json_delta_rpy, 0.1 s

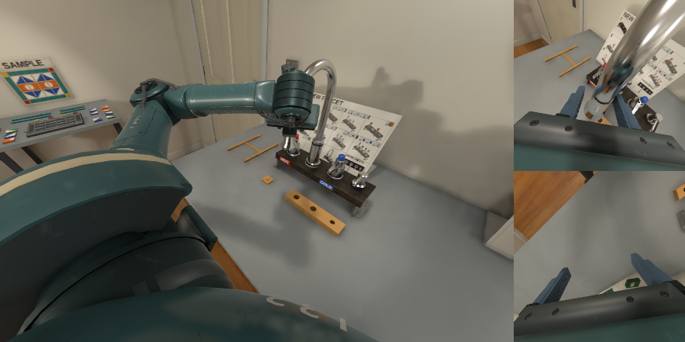R 418 -308 394, 0 1 -100, 42 91 1, 110. L 471 336 311, 65 45 -62, 57 -82 0, 52. Base. Head 47 40. Camera 87 62 534, 52 56 -64, 73 -68 0

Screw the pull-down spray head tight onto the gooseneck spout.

{"left": {"position": {"x": 0.8, "y": -0.2, "z": -0.5}, "rotation": {"roll": 0.0, "pitch": 0.0, "yaw": -7.4}}}
